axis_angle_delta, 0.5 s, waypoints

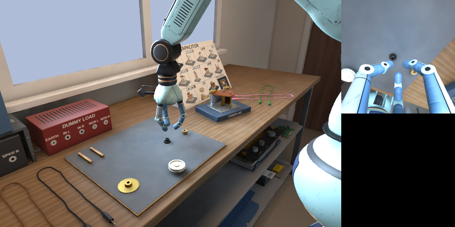R 458 127 869, 0 -1 -100, 5 -100 1, 25, tips 0 -21 147, 18 10 146, -18 10 146. Base. Camera -57 641 1234, 64 -65 -40, -72 -69 -3

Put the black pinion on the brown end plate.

position: -0.1 1.7 -1.8; rotation: 0.63 0.19 0.75 0.9; gripper: 2.6; thumb: 0.0 0.0 0.0; index: 0.0 0.0 0.0; middle: 0.0 0.0 0.0
base: 0.0 0.0 0.0
